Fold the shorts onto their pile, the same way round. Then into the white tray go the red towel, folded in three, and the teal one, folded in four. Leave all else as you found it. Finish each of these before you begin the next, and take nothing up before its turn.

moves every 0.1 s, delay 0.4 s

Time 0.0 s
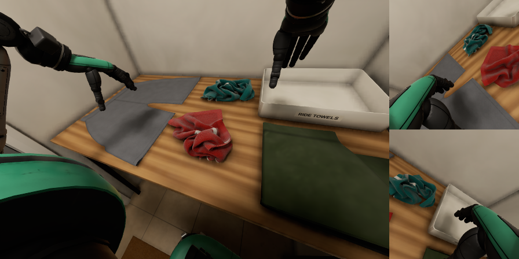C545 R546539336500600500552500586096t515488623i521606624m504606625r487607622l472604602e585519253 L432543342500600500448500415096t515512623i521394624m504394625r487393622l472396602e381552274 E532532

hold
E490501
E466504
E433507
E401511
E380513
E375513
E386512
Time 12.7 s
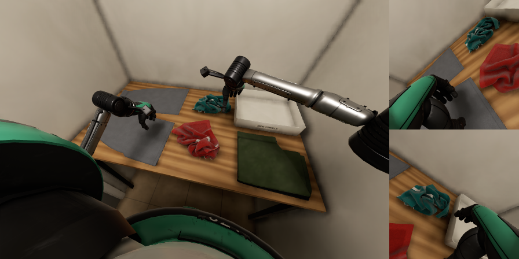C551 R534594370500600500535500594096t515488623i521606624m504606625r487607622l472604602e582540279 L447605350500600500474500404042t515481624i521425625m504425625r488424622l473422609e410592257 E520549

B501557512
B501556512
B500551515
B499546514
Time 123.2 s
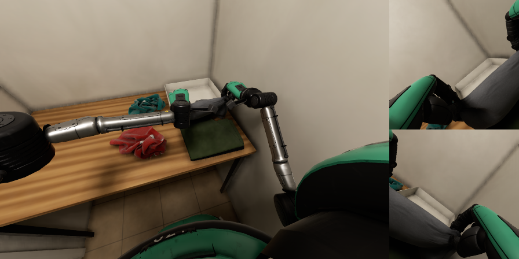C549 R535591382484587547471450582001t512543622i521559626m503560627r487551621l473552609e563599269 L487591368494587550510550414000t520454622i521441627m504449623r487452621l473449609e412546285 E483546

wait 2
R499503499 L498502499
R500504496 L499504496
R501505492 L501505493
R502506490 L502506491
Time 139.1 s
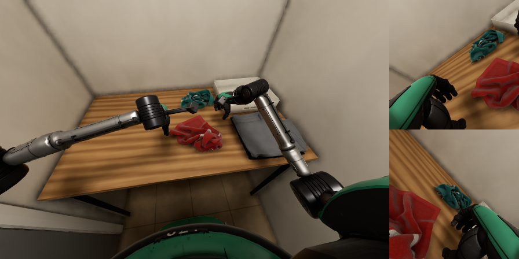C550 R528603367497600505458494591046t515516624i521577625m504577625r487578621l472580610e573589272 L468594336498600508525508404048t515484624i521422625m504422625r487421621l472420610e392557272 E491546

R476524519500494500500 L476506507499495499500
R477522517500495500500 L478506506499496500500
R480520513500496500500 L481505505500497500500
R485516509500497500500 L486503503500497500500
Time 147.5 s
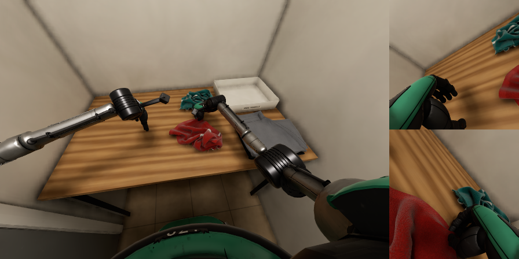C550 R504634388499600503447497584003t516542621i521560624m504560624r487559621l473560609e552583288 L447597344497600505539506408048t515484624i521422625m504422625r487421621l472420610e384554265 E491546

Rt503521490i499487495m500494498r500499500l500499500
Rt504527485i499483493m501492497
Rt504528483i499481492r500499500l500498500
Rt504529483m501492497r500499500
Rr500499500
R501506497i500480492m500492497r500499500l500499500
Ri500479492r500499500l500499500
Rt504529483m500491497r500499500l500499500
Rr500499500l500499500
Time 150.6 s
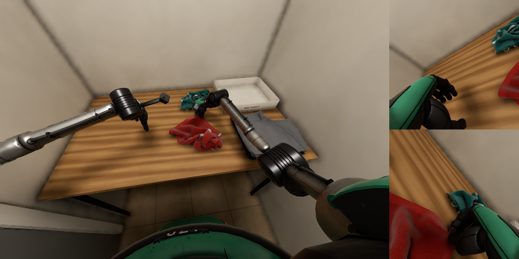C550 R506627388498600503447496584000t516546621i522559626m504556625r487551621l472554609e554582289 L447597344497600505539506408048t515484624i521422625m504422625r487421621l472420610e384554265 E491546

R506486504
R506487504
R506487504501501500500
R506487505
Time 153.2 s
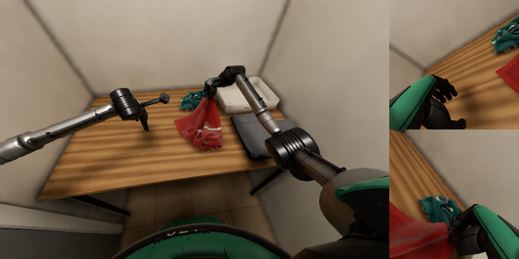C550 R518605400495600508450491586000t516546621i522559626m503556625r487551621l472553609e558573296 L447597344497600505539506408048t515484624i521422625m504422625r487421621l472420610e384554265 E491546

L512512519500501500500
L512513519
L512513518500501499500t500499500i500501500r500501500
L512514517
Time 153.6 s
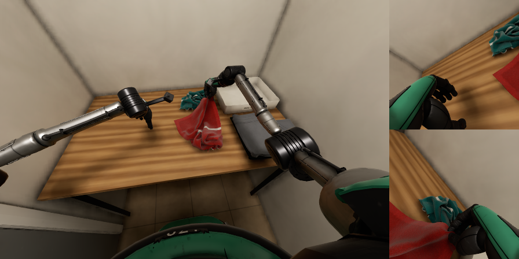C550 R518605400495600508450491586000t516546621i522559626m503556625r487551621l472553609e558573296 L450600349498600505538505408047t515484624i521422625m504422625r487421621l472420610e388556268 E491546

L513514516
L513514515500500500500
L513514515
L513515515
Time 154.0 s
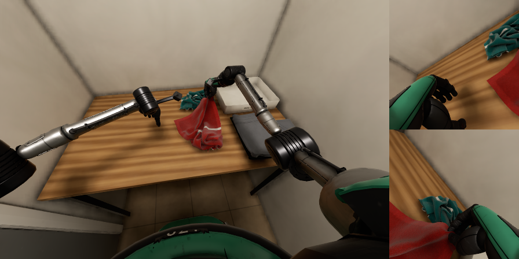C550 R518605400495600508450491586000t516546621i522559626m503556625r487551621l472553609e558573296 L456605358498600504537504407047t515484624i521422625m504423625r487421621l472420610e396558274 E491546

L514515514500501499500
L514515513e540498518
L514515513
L514516512
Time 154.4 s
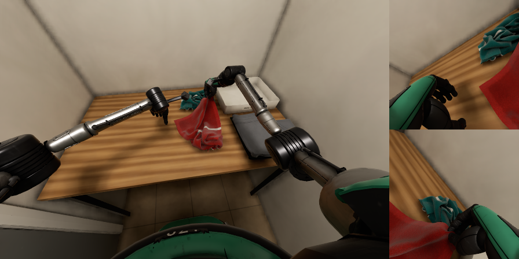C550 R518605400495600508450491586000t516546621i522559626m503556625r487551621l472553609e558573296 L462611365499600503537503407046t515484624i521423625m504423625r487422621l472420610e405560279 E491546

L514516510
L512514509500500500500
L510511506
L507508503
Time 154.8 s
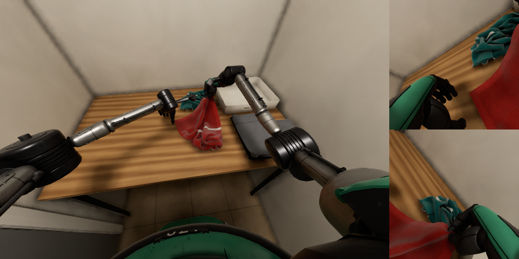C550 R518605400495600508450491586000t516546621i522559626m503556625r487551621l472553609e558573296 L469618372499600502536503407046t515484624i521423625m504423625r487422621l472420610e415561283 E491546

L503505500
hold
hold
L498500498
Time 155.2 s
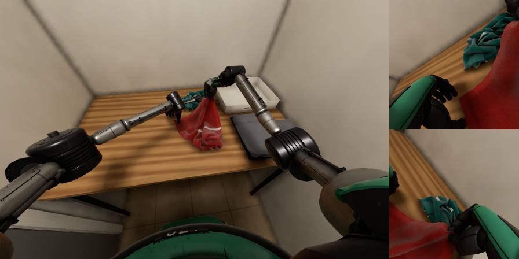C550 R518605400495600508450491586000t516546621i522559626m503556625r487551621l472553609e558573296 L475624377499600502536502407046t515484624i521423625m504423625r487422621l472420610e425562285 E491546

hold
hold
hold
hold
hold
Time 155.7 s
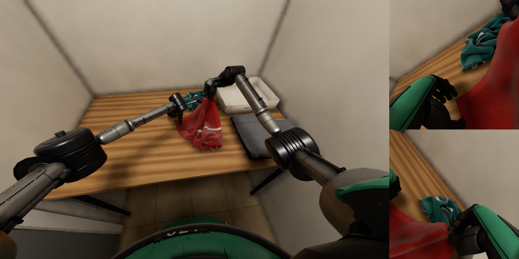C550 R518605400495600508450491586000t516546621i522559626m503556625r487551621l472553609e558573296 L476625378499600502536503407046t515484624i521423625m504423625r487422621l472420610e427563286 E491546

L499500498
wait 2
L499499497
hold
L498500497
L498502497
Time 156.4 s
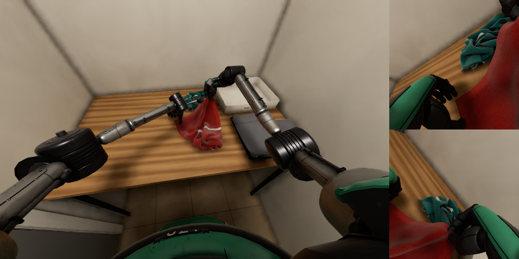C550 R518605400495600508450491586000t516546621i522559626m503556625r487551621l472553609e558573296 L476625378499600502536503407046t515484624i521423625m504423625r487422621l472420610e427563286 E491546

L498505498
L498508498
L498509497
L499510497
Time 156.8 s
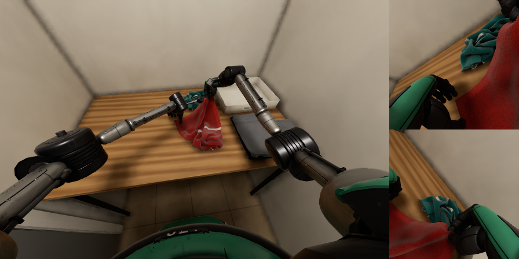C550 R518605400495600508450491586000t516546621i522559626m503556625r487551621l472553609e558573296 L476625378499600503536503407046t515484624i521423625m504423625r487422621l472420610e427562286 E491546

L498510498
L498507498
L498505497
L498503497
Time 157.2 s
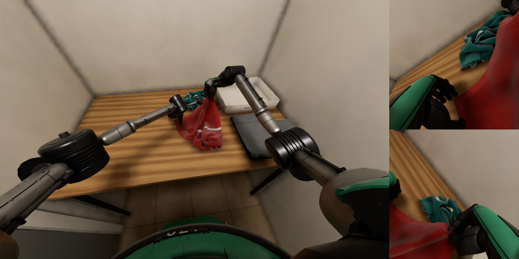C550 R518605400495600508450491586000t516546621i522559626m503556625r487551621l472553609e558573296 L476628378499600502536502407046t515484624i521423625m504423625r487422621l472420610e428563286 E491546

hold
hold
hold
hold
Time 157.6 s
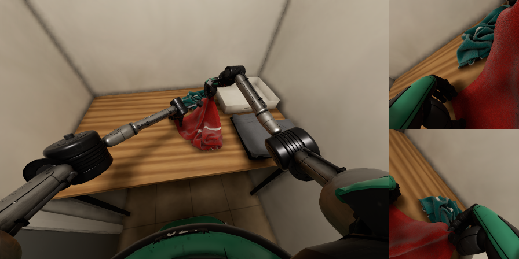C550 R518605400495600508450491586000t516546621i522559626m503556625r487551621l472553609e558573296 L476631379499600502536502407046t515484624i521423625m504423625r487422621l472420610e430564285 E491546

L498502497
L498504497
L499504497
L499503497
L498503496
L498503496
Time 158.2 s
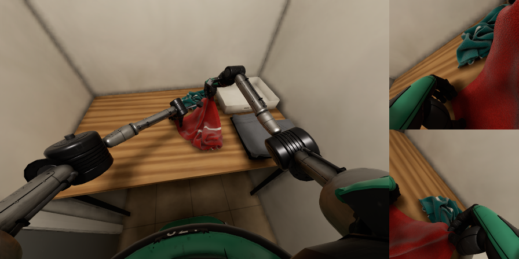C550 R518605400495600508450491586000t516546621i522559626m503556625r487551621l472553609e558573296 L476632379499600503536503407046t515484624i521423625m504423625r487422621l472420610e430565285 E491546

L498504497
L498504497
L498504497
hold
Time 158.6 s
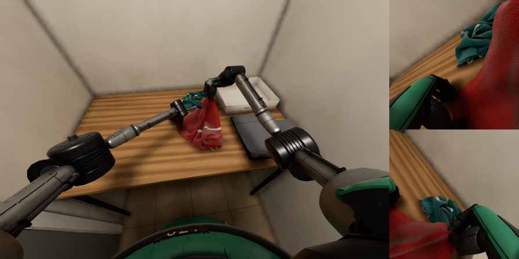C550 R518605400495600508450491586000t516546621i522559626m503556625r487551621l472553609e558573296 L476634379499600502536503407046t515484624i521423625m504423625r487422621l472420610e431565285 E491546

hold
hold
hold
hold
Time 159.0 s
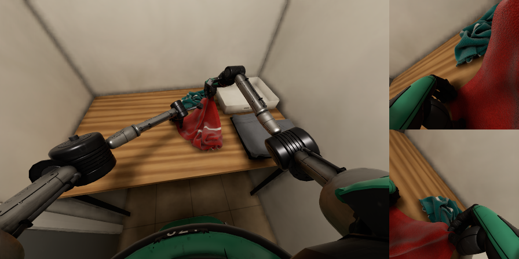C550 R518605401495600508450491586000t516546621i522559626m503556625r487551621l472553609e558573296 L476634379499600503536503407046t515484624i521423625m504423625r487422621l472420610e432565285 E491546

Lt501500501
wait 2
Lt501496500i500501500m500501500r500504500l501504499
Lt501487498i500506500m500503500r500506500l501506499
Lt502478496i499511499m500506499l500505500
Lt502479495i499511498m500506499r500504500l500504500
Lt501487497i500509498m500506499r500505500l500505500
Lt500498500i500504500m500504500r500506500l500506500
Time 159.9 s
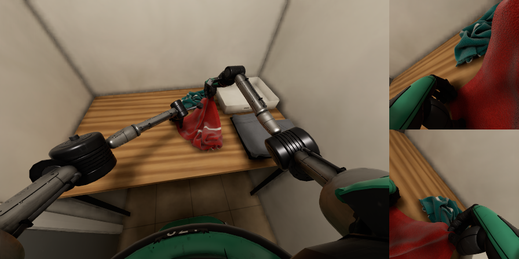C550 R518605400495600508450491586000t516546621i522559626m503556625r487551621l472553609e558573296 L476634379500600502536502407045t514483625i521423625m504423625r487424621l473423609e432565285 E491546

L498503495t499504502i500501501r500505500l500505500
Lt499506502i500499501r500504500l500504500
Lt499506502m500502501r500503500l500503500
L497504496t500506502
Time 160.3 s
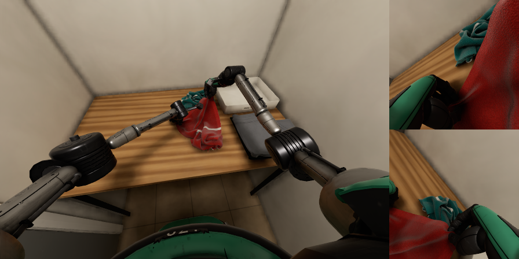C550 R518605400495600508450491586000t516546621i522559626m503556625r487551621l472553609e558573296 L476635379499600503536503407014t516462620i521435623m504431624r487431621l473429609e432566285 E491546

Li500499501
Lt500507502i500497501m500499500r500497500l500497500
Lt499510502i500494501m500497500r500493500l500493500
Lt499511502r500493500l500492500
Lt500511502i501494501m500497501l500495500
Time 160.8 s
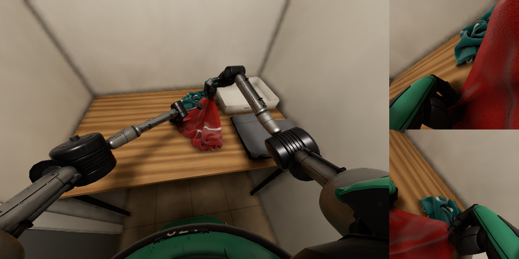C550 R518605400495600508450491586000t516546621i522559626m503556625r487551621l472553609e558573296 L476635379499600503536503407017t516466622i521435624m504433625r487437621l472435609e432566285 E491546

Lt500511502i501495501m500497501
Lt500512501i501496500
L498504496t500512501i500497500
Lt500508501i500499500m501501500r500502500l500502500
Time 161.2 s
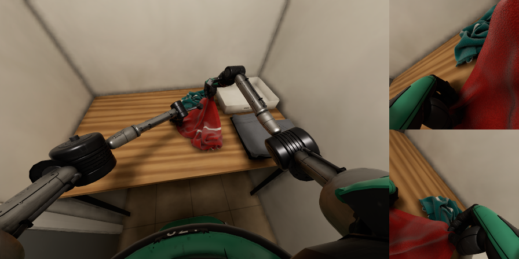C550 R518605400495600508450491586000t516546621i522559626m503556625r487551621l472553609e558573296 L476634379499600503536503407024t515470623i520432625m504431625r487430621l472427609e432566285 E491546

Lt501497500i500502500m500501500r500505500l500505500
Lt501485498i500508499m500504499l500505500
R499500498 Lt502476493i499513497m500506498
Lt504467487i499518495m500509497r500502500l500502500
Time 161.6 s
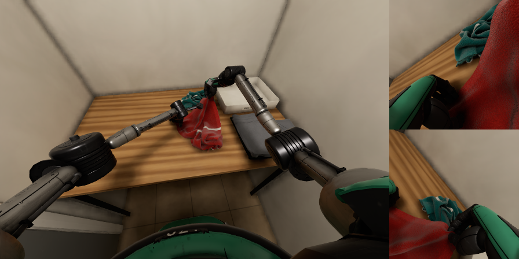C550 R518605400495600508450491586000t516546621i522559626m503556625r487551621l472553609e558573296 L476634379499600503536503407034t515477624i521428625m504429625r487429621l472427609e432566285 E491546

Lt503479491i499512496m500507498r500503500l500503500
Lt501493499i500507499m500504500r500503500l500504500
L497503495t500499501i500505500m500501501r500504500l500504500
L497504496t500502502i500503500r500504500l500503500
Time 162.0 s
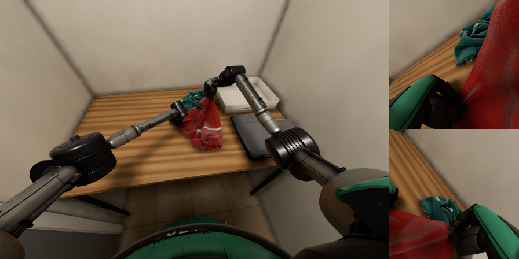C550 R518605400495600508450491586000t516546621i522559626m503556625r487551621l472553609e558573296 L476635379499600503536503407008t516459620i521438624m504434624r487434621l472432609e432566285 E491546

Lt499504502r500504500l500503500
Lt499504502i500502500r500502500
L497504496t499507502i500500501m500500501r500498500l500499500
Lt499508503i500497501m500498501r500498500
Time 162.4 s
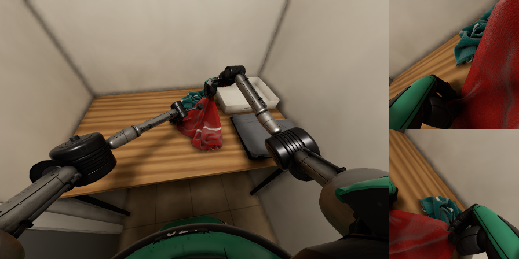C550 R518605400495600508450491586000t516546621i522559626m503556625r487551621l472553609e558573296 L476635379499600503536503407004t516456620i521438624m504437624r487438622l472436609e432566285 E491546

Lt500502501i500499500m500499501r500501500l500501500
Lt501494499i500503499m500501500
Lt501486495i500507498m500504499
Lt503477489i500513495m500507497
Lt503474486i499516494m500508497
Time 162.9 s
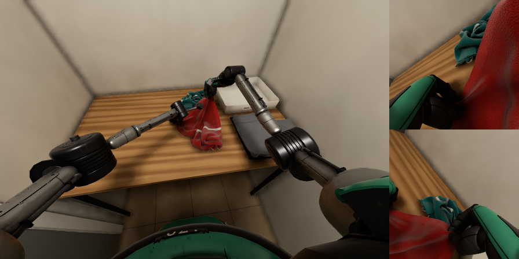C550 R518605400495600508450491586000t516546621i522559626m503556625r487551621l472553609e558573296 L476635379499600503536503407009t515462622i521439625m504437624r487439622l472437609e432566285 E491546

Lt504472484i499518493m501508497r500501500
Lt504472484l501501500
Lt504471483i499519492m501508497r500501500
Li499520492r500501500l500502500
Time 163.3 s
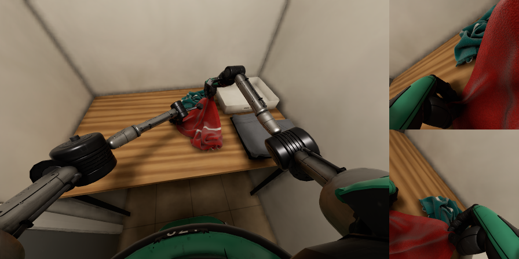C550 R518605400495600508450491586000t516546621i522559626m503556625r487551621l472553609e558573296 L476635379499600503536503407003t516457621i521440624m504439624r487441622l472439609e432566285 E491546

Lt504471483r500501500
Lm500508497r500501500
Li499521492l500501500
Lm500509497r500501500
Lt504470483
Lt504470482r500501500l500501500
Li499522491
Lt504469482m500509496r500501500
hold
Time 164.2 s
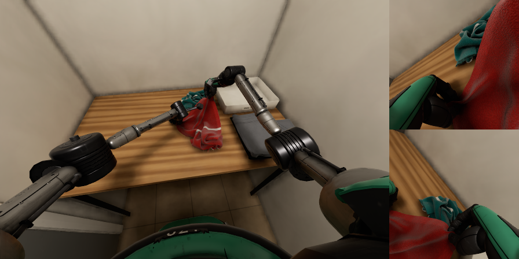C550 R518605400495600508450491586000t516546621i522559626m503556625r487551621l472553609e558573296 L476635379499600503536503407000t516456621i521439625m504441624r487444621l472442609e432566285 E491546

hold
Lm501509496r500501500l500501500
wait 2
R499499498 L497501496499500500500
R498497497501501500500 L495496495
R497494495501502500500 L493490495500501500500t503469481
R497491493501502500500 L491483495501501500500i497523491
R496489491501502500500 L489477495501501500500
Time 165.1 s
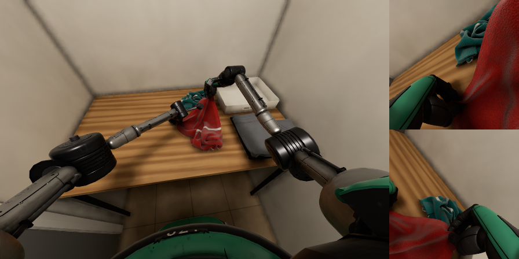C550 R518605400495600508450491586000t516546621i522559626m503556625r487551621l472553609e558573296 L476635379499600503536503407000t518455622i523440625m504442624r487446621l472444609e432566285 E491546

R496489491500502500500 L489475495501501501500m501509496r500501500
R496489492500503500500 L489475495502502501500t502470481i489518492l500501500
R496488492501503500500 L489475496
R496488492501502500500 L488474496501501500500t503470482
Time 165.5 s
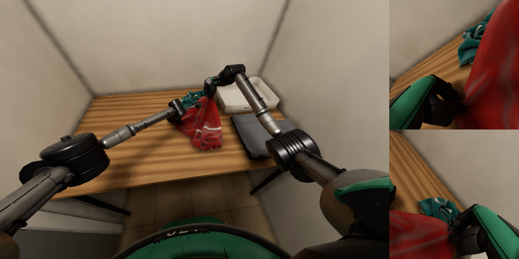C550 R518602399495599509451489587000t516546621i522559626m503556625r487551621l472553609e559574295 L474630378499600503536504407000t518455622i526441625m504443624r487446621l472444609e427565284 E491546

R496488492501502501500 L489474495501502500500i492520491m500509496e501487507
R496489492501503501500 L489475495501502501500i492521491r500501500e501486507
R496489492500503500500 L489475495501501501500m500510496
R496490492500502500500 L489478495501501500500l501501500
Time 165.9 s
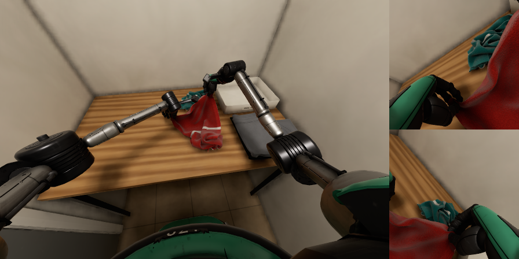C550 R516597396495599511455488589000t516546621i522559626m503556625r487551621l472553609e560575294 L470619377498600506534506406000t516453621i528442625m505443624r487446621l472444609e418563284 E491546

R496490494501502500500 L491481496501501500500t504470481
R497493495 L493486496501501500500t504469481
R498495496500501500500 L494490497
R498498497
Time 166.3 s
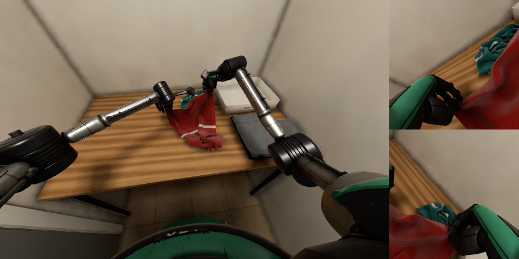C550 R515592394494599512459487590000t516546621i522559626m503556625r487551621l472553609e560576293 L466608376497600508531508405000t517453621i529442625m504443624r487447621l472445609e411558283 E491546

L498499499
hold
hold
hold
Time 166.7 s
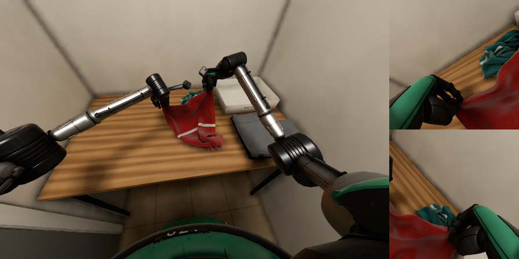C550 R514589392494599513461486591000t516546621i522559626m503556625r487551621l472553609e560576293 L463601375497600509530510405000t517453621i529442625m503443624r487447621l473446609e407556282 E491546

hold
L498501497
hold
hold
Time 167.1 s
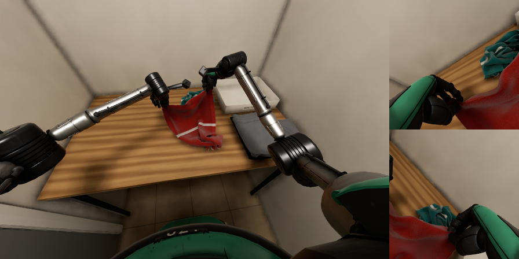C550 R514588392494599513461486591000t516546621i522559626m503556625r487551621l472553609e560576293 L463601375497600509530510405000t517453622i529442625m503443624r487447621l473446609e407556282 E491546

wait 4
L499501498e523511505
Le528523501
L499503497e532528499
L499503497e534526499
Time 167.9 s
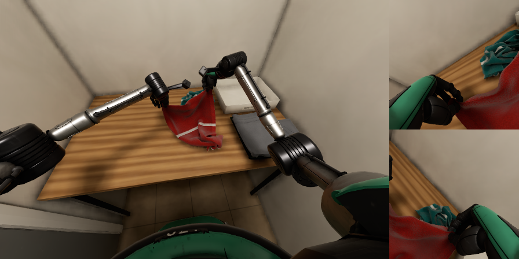C550 R514588392494599513461486591000t516546621i522559626m503556625r487551621l472553609e560576293 L463601375497600509530510405000t517453622i529442625m503443624r487447621l473446609e407556282 E491546

Le537524499
R499500498 L499502497500501500500e539521499
Le541519499
L499502498500500500500e543515499
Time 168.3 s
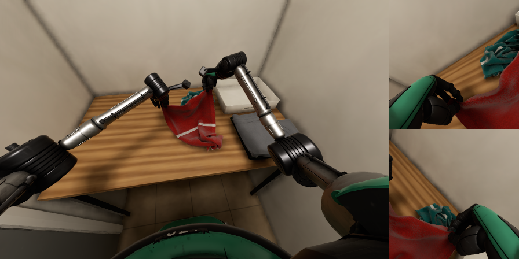C550 R514589392494599513461486591000t516546621i522559626m503556625r487551621l472553609e560576293 L463601375497600509530510405000t517453622i529442625m503443624r487447621l473446609e411565280 E491546

Le544512500
L500501498e545508499
L500502497500500500500e538503501
Le524496506
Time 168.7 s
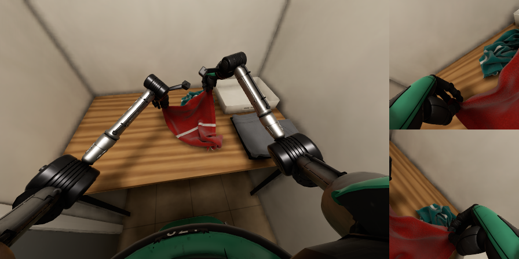C550 R514589392494599513461486591000t516546621i522559626m503556625r487551621l472553609e560576293 L463601375497600509529510405000t517453622i529442625m503443624r487447621l473446609e421577275 E491546

hold
hold
hold
hold
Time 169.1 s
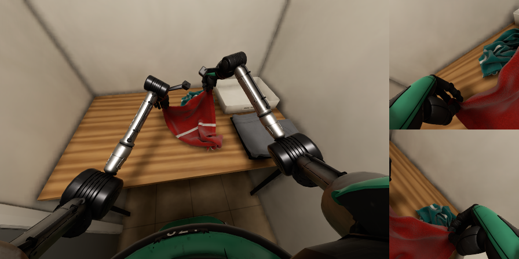C550 R514589392494599513461486591000t516546621i522559626m503556625r487551621l472553609e560576293 L463601375497600509530510405000t517453622i529442625m503443624r487447621l473446609e434584271 E491546

L498500498500500500500
hold
R497498497501500500500 L497497498
R496496495501501500500 L495494497501500500500e502490510
